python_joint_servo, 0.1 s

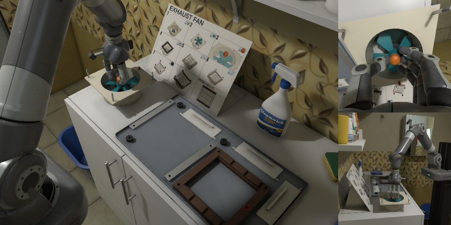R joints -16 39 16 94 -25 53 -47, 590 289 87, 3 6 -100, 37 93 7, 25, tips 0 -24 176, 30 20 177, 0 24 178, -30 20 177. Torso joints 783. Camera 26 -464 809, 53 47 -71, 65 -76 -2
arm.servo_j([-0.274, 0.688, 0.279, 1.636, -0.432, 0.926, -0.816])
arm.gripper.move(0.025)
arm.move_thumb(0.000, -0.024, 0.176)
arm.move_index(0.030, 0.020, 0.177)
arm.move_middle(0.000, 0.024, 0.178)
arm.move_ring(-0.030, 0.020, 0.177)
torso.move(0.783)

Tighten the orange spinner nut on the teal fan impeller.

arm.servo_j([-0.373, 0.668, 0.162, 1.650, -0.356, 0.896, -0.405])
arm.gripper.move(0.010)
arm.move_thumb(0.000, -0.019, 0.174)
arm.move_index(0.030, 0.019, 0.177)
arm.move_middle(0.000, 0.018, 0.177)
